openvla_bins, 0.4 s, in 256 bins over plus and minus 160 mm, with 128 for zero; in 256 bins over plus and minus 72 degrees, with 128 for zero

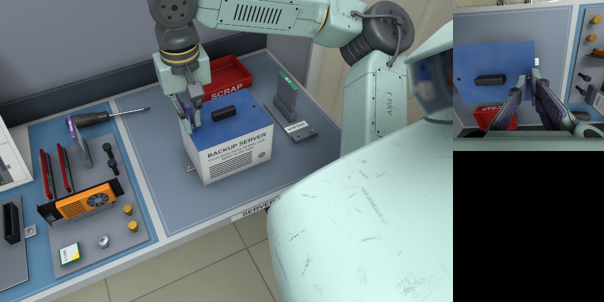R -69 -61 680, 4 64 77, -93 30 -20, 8. Camera 611, -4 -64 -77

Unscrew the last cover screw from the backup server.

125 131 126 124 69 58 0
